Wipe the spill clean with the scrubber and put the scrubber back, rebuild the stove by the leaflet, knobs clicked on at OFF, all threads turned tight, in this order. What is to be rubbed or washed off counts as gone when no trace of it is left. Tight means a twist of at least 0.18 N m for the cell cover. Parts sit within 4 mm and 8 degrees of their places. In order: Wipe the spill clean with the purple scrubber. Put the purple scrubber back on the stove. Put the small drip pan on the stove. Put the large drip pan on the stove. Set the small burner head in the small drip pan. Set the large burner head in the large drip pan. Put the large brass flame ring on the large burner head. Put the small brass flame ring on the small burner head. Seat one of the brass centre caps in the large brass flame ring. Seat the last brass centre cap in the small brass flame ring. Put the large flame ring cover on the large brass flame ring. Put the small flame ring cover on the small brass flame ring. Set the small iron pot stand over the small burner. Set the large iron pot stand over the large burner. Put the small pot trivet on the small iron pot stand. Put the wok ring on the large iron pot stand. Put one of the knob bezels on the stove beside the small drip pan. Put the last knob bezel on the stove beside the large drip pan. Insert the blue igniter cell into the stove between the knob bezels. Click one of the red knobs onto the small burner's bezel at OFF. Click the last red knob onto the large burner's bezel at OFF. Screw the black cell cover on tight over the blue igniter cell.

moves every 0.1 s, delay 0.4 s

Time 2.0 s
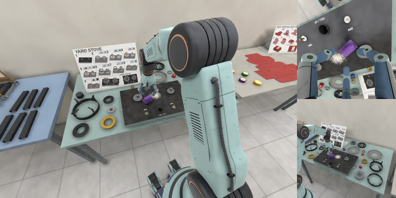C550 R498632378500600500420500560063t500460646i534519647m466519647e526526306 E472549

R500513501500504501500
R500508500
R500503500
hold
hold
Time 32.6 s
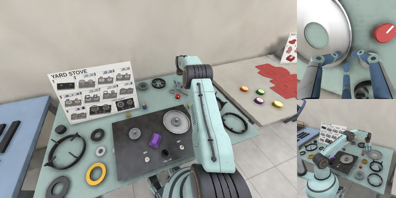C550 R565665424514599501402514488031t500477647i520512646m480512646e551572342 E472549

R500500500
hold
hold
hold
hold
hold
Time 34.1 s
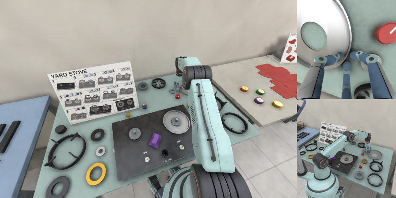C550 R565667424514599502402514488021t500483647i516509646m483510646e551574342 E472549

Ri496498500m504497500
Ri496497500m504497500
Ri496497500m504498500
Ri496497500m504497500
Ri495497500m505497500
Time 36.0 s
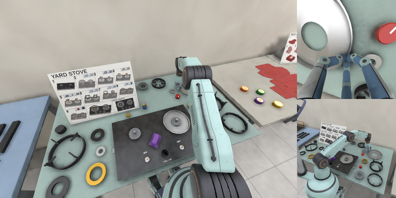C550 R565667424514599501402514488000t500491645i504502645m495503645e551574342 E472549

R499485500501500491500
R499484499500500492500
R493486497500503494500
R483489494500507497500
R471491489500511499500
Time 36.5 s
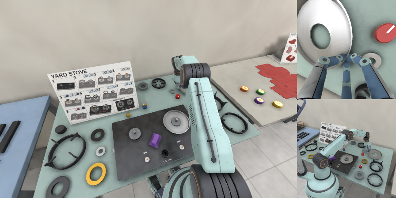C550 R565663424526596504404526488000t500490645i504503645m495503645e547570341 E472549

R462490484500514499500
R458489481500516499500
R457488479500517499500
R456488477500517500500
R457487476500517500500
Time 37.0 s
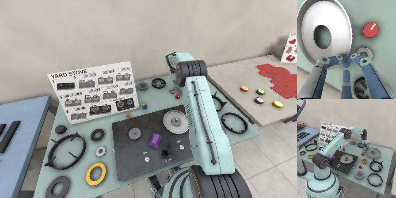C550 R558656421533594501406533498000t500490645i504503645m495503645e541566339 E472549

R458487474499517500500
R459488473499517499500
R460488472499518499500
R461488469499518500500
R463487468500517500500
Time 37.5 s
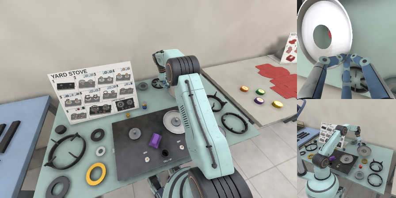C550 R534650409532594491410533527000t500490645i504503645m495503645e530560335 E472549

R464487467499517500500
R466487466499517500500
R467488465499517500500
R469488463499517500500
R470488462499517500500
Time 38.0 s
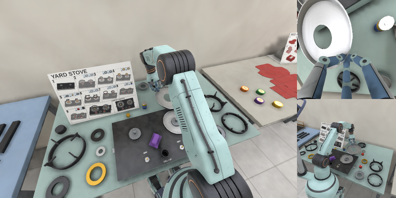C550 R512643392527594481423533555000t500490645i504503645m495503645e521551327 E472549

R472488460499518500500
R474490458499518500500
R474494457499517500500
R474498457499517500500
R476507460498517500500
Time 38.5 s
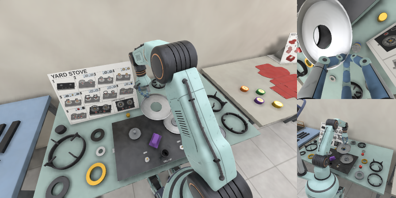C550 R495637372520594474445533577000t500490645i504503645m495503645e517541318 E472549

R479518464498517501500
R485525475499514501500
R493527487499511500500
R498524495499507500500
R500518499
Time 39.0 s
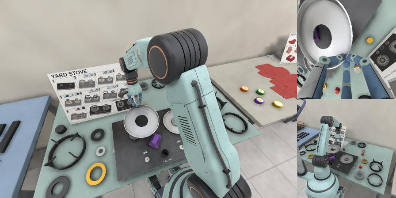C550 R481636349510594469473533590000t500490645i504503645m495503645e515531307 E472549

R500510500
R500503500
hold
hold
hold
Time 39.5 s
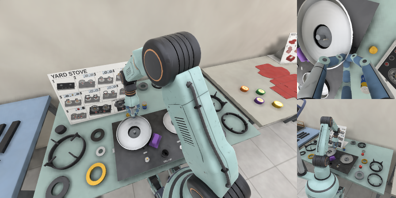C550 R476649341504594467489533594000t500490645i504503645m495503645e513534307 E472549

R500500500497500500500
R501501500493500501500
R502503500491501501500
R502504500493500501500
R501504499
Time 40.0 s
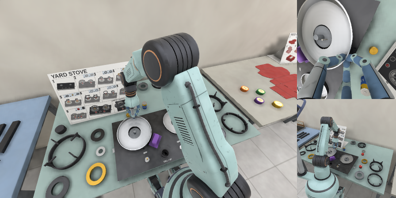C550 R476650341504594467488533594000t500490645i504503645m495503645e512534308 E472549

R500505499499500500500
R500505500
R500505500
R500505500
R500505500
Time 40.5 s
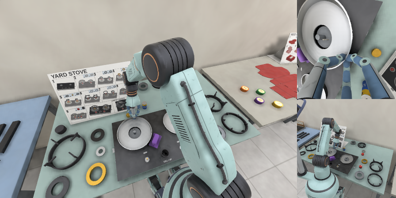C550 R477651341503591458488542590000t500490645i504503645m495503645e512538312 E472549

R500505500
R501505500
R501505500
R500504500
R500499500
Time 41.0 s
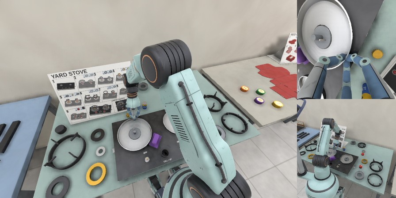C550 R477655341503591459488542590000t500490645i504503645m495503645e511539313 E472549

hold
hold
hold
hold
hold
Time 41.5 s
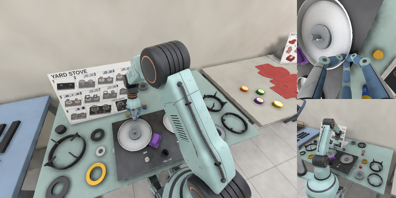C550 R477656341503591459488541590000t500490645i504503645m495503645e511540314 E472549

R500500500500500500500t500525484i471483473m529483473
Rt500508496i490494494m510494494
Rt500499500i501501500m499501500
Rt500497500i503502500m497502500
Rt500496499i505504500m495503500
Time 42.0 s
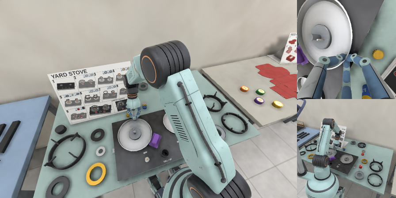C550 R477656341503591459488541590000t500490645i504503645m495503645e511540313 E472549

Rt500489499i511507500m490506500
Rt500489500i511507501m488507501
Rt500495501i512507502m488507502
Ri510506502m489507502
Ri509505502m491506502
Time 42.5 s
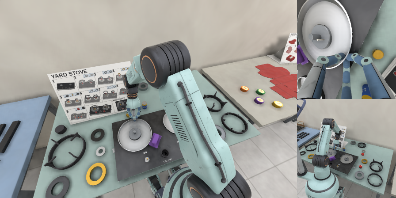C550 R477656341503591459488541590005t500486646i507504645m492504645e511540313 E472549

R500501500t500501500i507505502m492506503
R500497500
R500492500i505504502m494505503
R500488500i500501501m497504502
R500487500i496498500m503498500
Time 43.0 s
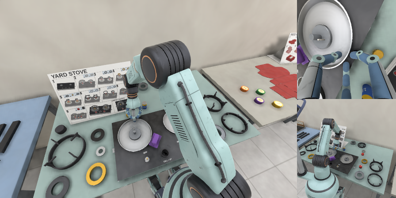C550 R477656341503591459488541590026t500478647i518509645m482509645e511540313 E472549

R500492500m505497499
Ri496498499m505496499
hold
hold
R505492502501497501500t500493500i506503500m494503500
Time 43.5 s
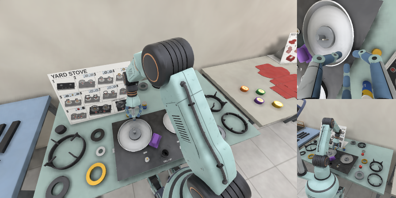C550 R477651341503591459488541590034t500479647i522513647m476514648e512537312 E472549

R511485506502493503500t500481500i517509500m484510500
R522485513503489505500t500470500i526515500m474515500
R530490519504486506500t500468500i529516500m472517500
R535494522504485506500
R536498522504485505500
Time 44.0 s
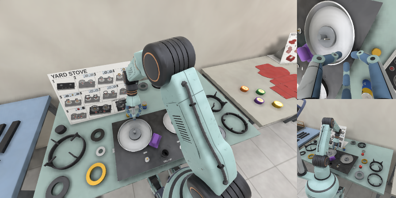C550 R478649341503591459486541590029t500477647i519511646m480511647e513536311 E472549

R535501524505485505500
R533502527505484505500i501501500
R529503530505484504500
R524504535505485504500
R517504539505485504500
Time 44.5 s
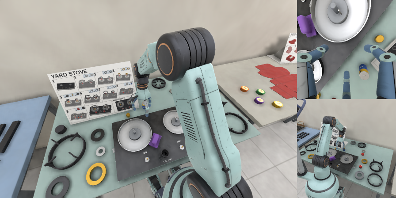C550 R494644352502594466460532586102t500440647i551529647m449530647e521532310 E472549

R511503540505484503500
R503503541505484503500
R496504542505484503500
R489504540505484503500
R483503539505484503500
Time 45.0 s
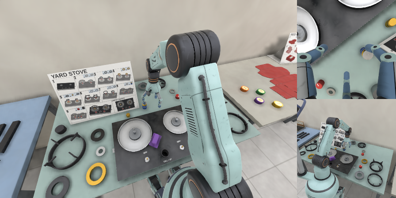C550 R508646370502597475434520572105t500440647i552530647m448530647e527535317 E472549

R479504538505484503500
R477506536505484502500
R477509534505484502500
R478512531505485502500
R483515524505488502500
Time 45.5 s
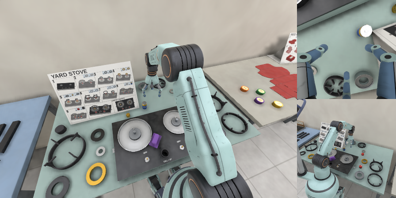C550 R505648393502599484414510549105t500440647i552530647m448530647e525549327 E472549

R489517516504490501500
R494516508503494501500
R498513503502497501500
R500507500
R500503500500500500500
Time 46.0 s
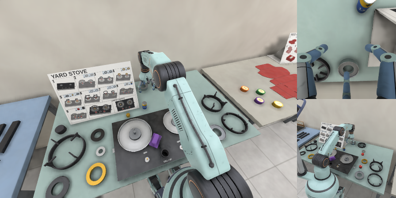C550 R493653410502600493403504524105t500440647i552530647m448530647e520567335 E472549

hold
hold
hold
R501503501
R502507501
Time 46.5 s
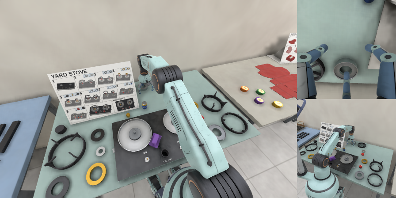C550 R492659412501600495402502518105t500440647i552530647m448530647e519572336 E472549

R502512501
R501515500
R500512500
R500508500
R501504497
R502501492
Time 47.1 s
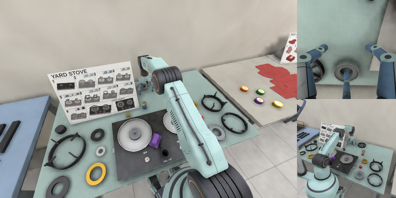C550 R492662413501600495402502518105t500440647i552530647m448530647e519573337 E472549

R504499487
R506499483
R507500481m501499500
R506500482
R505500486
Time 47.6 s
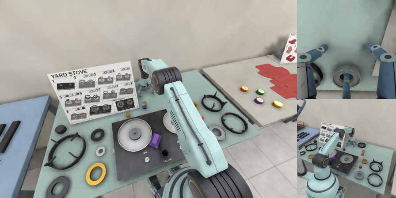C550 R493666411501600495402502518105t500440647i552530647m448530647e519573337 E472549

R503500491
R501497497
R499494501m502498500
R499488502m501499500
R499483503
